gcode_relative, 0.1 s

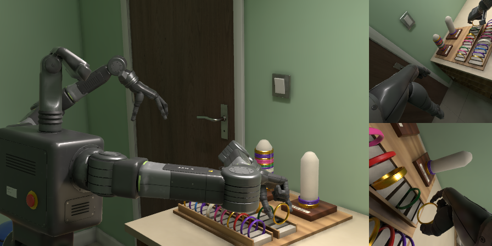R 526 -429 81, -12 -51 -86, 97 -23 1, 42, tips 16 7 124, 15 84 125, 7 44 63, -10 42 56, -22 41 51. L 566 154 294, 0 0 -100, -73 68 0, 96, tips 15 12 123, 21 -106 124, 4 -106 125, -13 -107 122, -28 -104 102. Base. Camera -743 -1186 691, 73 65 -22, 66 -75 -3

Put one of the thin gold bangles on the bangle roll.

T1 G91 G1 X1.8 Y0.1 Z17.0 A3.9 B-1.7 C-1.0 S27.5
